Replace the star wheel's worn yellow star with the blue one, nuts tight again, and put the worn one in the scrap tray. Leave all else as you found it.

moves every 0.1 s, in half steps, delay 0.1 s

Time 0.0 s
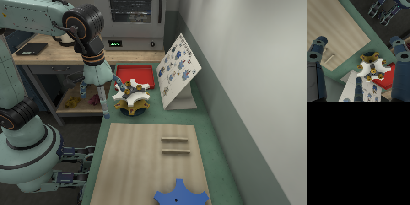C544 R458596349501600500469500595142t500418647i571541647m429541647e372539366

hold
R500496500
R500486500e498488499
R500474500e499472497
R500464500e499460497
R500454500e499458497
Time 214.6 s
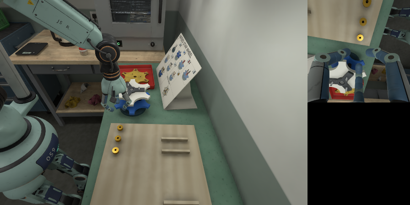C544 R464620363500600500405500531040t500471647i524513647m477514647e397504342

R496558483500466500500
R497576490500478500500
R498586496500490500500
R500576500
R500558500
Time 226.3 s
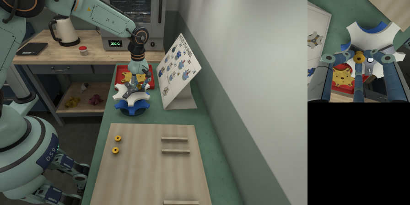C544 R484622402500600500400500494023t500481646i518511647m483509645e417520362

R500498500500546500500
R500498500500588500500m509495495
R500498500500608498500t500509496i486492493m509494495
R500498500500612498500t500511495i485491492m511493494
R500498500500610500500t500513494i483490490m513492493
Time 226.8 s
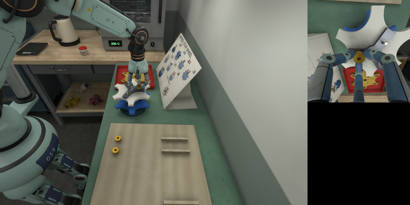C544 R484622402500600500417500556022t500481646i518510646m484509645e417520362

R500498500500612500500i482490489m514492492
R500498500500612500500i482490490
R500498502500612500500t500513493
R500498502500612500500
R498498502500610498500
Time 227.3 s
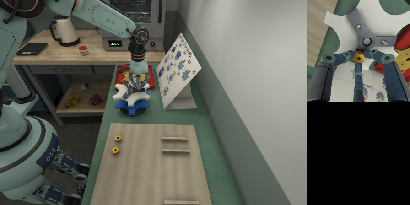C544 R484622402500600500506500600021t500481646i517510646m485509645e417520362

R498498502500610498500
R500498502500612500500
R500498502500612500500
R500498502500612500500i484489491m513493493
R500498502500612498500
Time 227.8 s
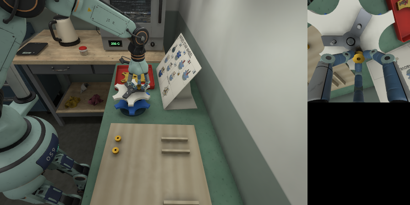C544 R484622402500600500589500546021t500481646i517510646m484508645e417520362

R500498502500612498500
R500498504500610498500
R500498504500610500500
R500498502500612500500
R502498502500612498500
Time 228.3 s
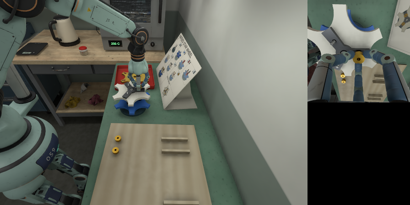C544 R484622402500600500585500447021t500481645i517510646m484508645e417520362

R502498502500612498500
R502498502500610498500
R502498502500612498500
R502498502500610498500t500510495i488491493m511494494
R502498502500610500500t500503499i496497498m504498498
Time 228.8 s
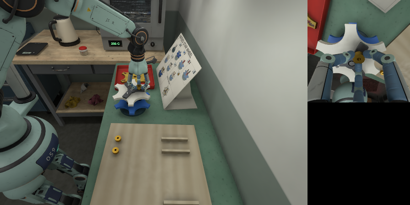C544 R484622402500600500496500400021t500482645i517510646m484509645e417520362

R502498502500596500500t500499500i501500500m499500500
R502498500500560498500t500496500i502501500m497501500
Rt500495500i504502500m496501500
Rt500493501i506503500m494503501
Ri505503500
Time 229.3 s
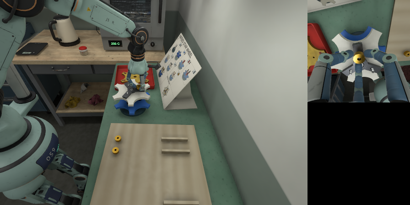C544 R484622402500600500443500418030t500477645i520512646m480511646e417520362

R500500500500492500500
R500500500500450502500i501501500
R500500500500406502500t500499500
R500500500500386500500
R500500500500380500500
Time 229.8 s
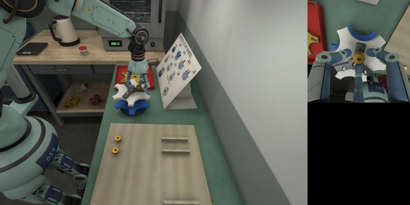C544 R484622402500600500486500401039t500473646i524514646m476513647e417520362

R500500500500378500500
R500500500500380502500
R500500500500380502500
R500500500500380502500
R500500500500380500500
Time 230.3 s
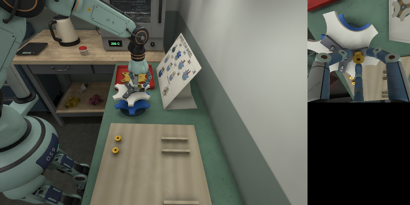C544 R484622402500600500583500445039t500472646i524514646m476513647e417520362

R500500500502380500500
R500500500500380502500
R500500500500380502500
R500500500500382502500
R500500500500382500500
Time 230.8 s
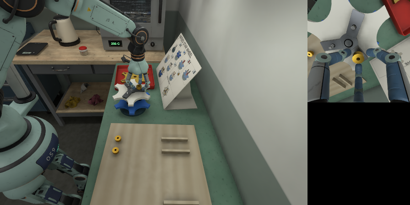C544 R484622402500600500586500551039t500472646i524514646m476513647e417520362

R500500500500380500500
R500500500500380502500
R500500500500382502500
R500500500500378500500
R500500500500380500500
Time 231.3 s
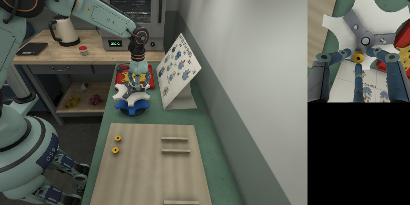C544 R484622402500600500492500600039t500472646i524514646m476513647e417520362

R500500500500382500500
R500500500500382502500
R500500500500380502500
R500500500500380500500
R500500500500390500500t500505500i495497500m505497500
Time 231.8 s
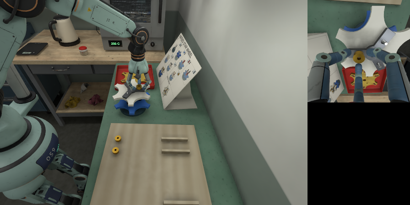C544 R484622402500600500407500536039t500472646i524514646m476513647e417520362

R500500500500430500500t500511500i490494500m510494500
Rt500511500i490494500m510495500
R500500500500496500500t500502500i497498499m504498499
Rt500504497i492495495m509495495
Rt500510494i485491491m516491490
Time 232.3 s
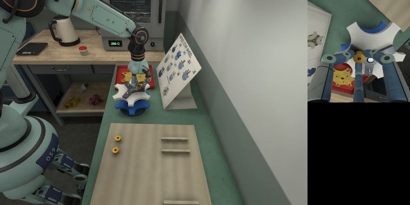C544 R484622402500600500400500494024t500480647i518510647m483510647e417520362

R500500500500508500500t500511494
R500498500500546500500t500508497i488494494m512494494
R500498500500588500500
R500498500500608498500t500508497i486494494
R500498500500612498500t500510495i484493492m514492492
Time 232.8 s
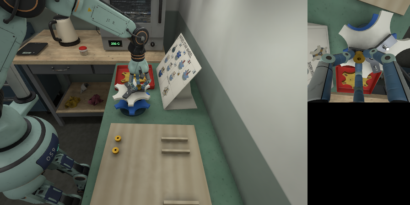C544 R484622402500600500407500537022t500481646i518509646m484509646e417520362

R500498500500612500500t500511494i482492491m516491491
R500498500500610500500t500512494i482492490
R500498502500612498500
R498498502500610498500
R500498502500612500500
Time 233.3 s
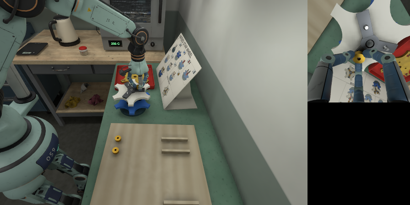C544 R484622402500600500485500599021t500481645i518508646m484508646e417520362

R500498502500612500500
R500498502500612498500
R500498502500612498500
R500498502500612500500i482494491
R500498502500612500500
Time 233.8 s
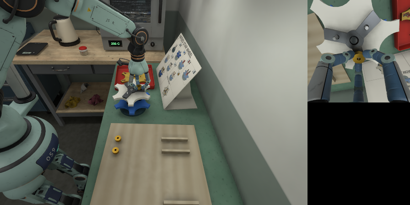C544 R484622402500600500578500563021t500481645i517508645m484508646e417520362

R500498502500610498500
R500498504500610498500
R500498504500612498500
R502498502500612498500
R502498502500612498500m518492490
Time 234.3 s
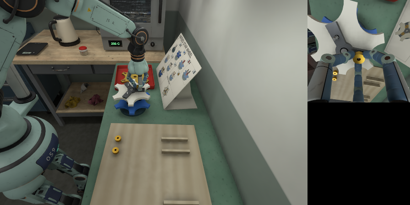C544 R484622402500600499594500465021t500481645i516509645m483508646e417520362

R502498502500612498500
R502498502500610498500
R502498502500610498500
R502498502500610498500
R502498500500612498500t500509496i488494494m514493493
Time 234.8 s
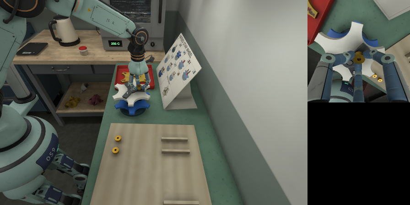C544 R484622402500600499518499402021t500482645i516510645m483509646e417520362

R502498500500608498500t500503499i496498498m505498498
R502498500500598498500t500499500i501500500m499500500
R502498500500562500500t500497500i502501500m497501500
R500498500t500495500i503502500m496501500
Rt500492501i505504500m494504500
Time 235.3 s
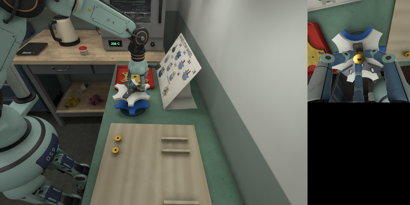C544 R484622402500600500443500418026t500480645i519510646m481510646e417520362

R500500500500500500500t500494501
R500500500m497503500
R500500500500492500500
R500500500500450500500t500499500
R500500500500404500500
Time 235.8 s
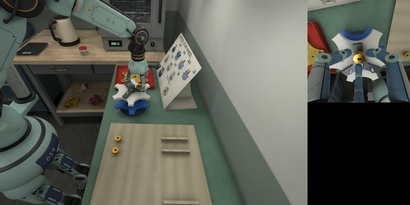C544 R484622402500600500448500414039t500473646i524514646m476514646e417520362

R500500500500384500500
R500500500500380502500
R500500500500380502500
R500500500502380502500
R500500500502378500500
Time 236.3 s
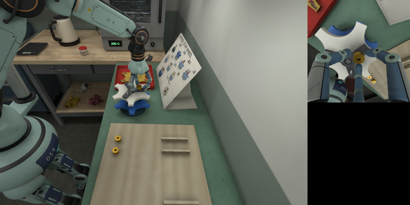C544 R484622402500600500541500409039t500472646i524514646m476514646e417520362

R500500500500380500500
R500500500500380500500
R500500500500380502500
R500500500500380502500
R500500500500380502500
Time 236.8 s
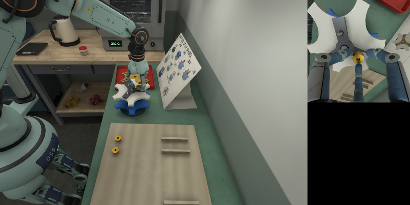C544 R484622402500600500600500508039t500472646i524514646m476514646e417520362

R500500500500380500500
R500500500500380500500
R500500500500380502500
R500500500500382502500
R500500500500380500500
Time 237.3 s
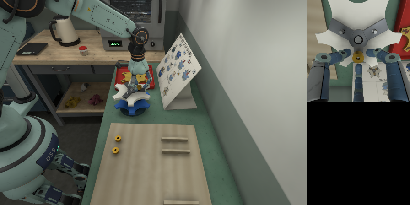C544 R484622402500600500536500593039t500472646i524514646m476514646e417520362

R500500500500378500500
R500500500500378500500
R500500500500380502500
R500500500500382502500
R500502500500380500500
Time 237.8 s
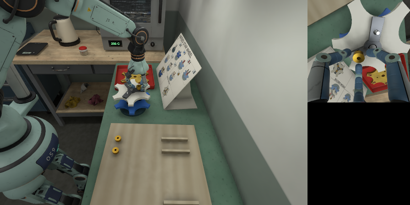C544 R484622402500600500432500573039t500472646i524514646m476514646e417520362

R500500500500378500500
R500500500500388500500t500505500i496497500m505497500
R500500500500432500500t500511500i491494500m510494500
R500500500500476500500t500511500m510494500
Rt500501500i498499500m502499499
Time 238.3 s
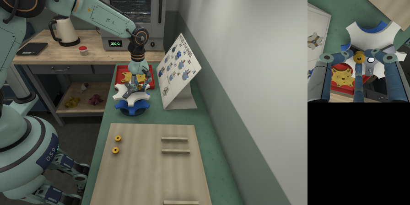C544 R484622402500600500400500495026t500479646i519511646m482511647e417520362

Rt500504497i493496496m506496496
Rt500510494i486492492m513493492
R500500500500508500500t500509496i488493494m511494494
R500498500500546500500
R500498500500588500500
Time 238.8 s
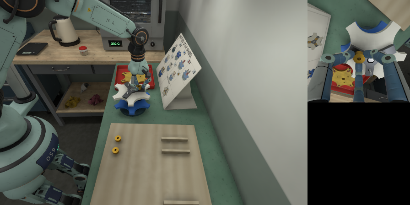C544 R484622402500600500400500500022t500481645i517510646m484510645e417520362

R500498500500608500500t500509496i488493494m510493495
R500498500500612498500t500510496i486492493m512492494
R500498500500612498500t500512494i484491491m514491492
R500498500500612500500t500513494i483491491
R500500500500610500500
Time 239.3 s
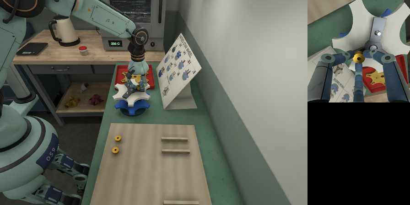C544 R484622402500600500446500584022t500481646i517509646m484509645e417520362

R500498502500612500500
R498498502500612498500
R500500502500610498500
R500498502500612500500
R500498502500612500500
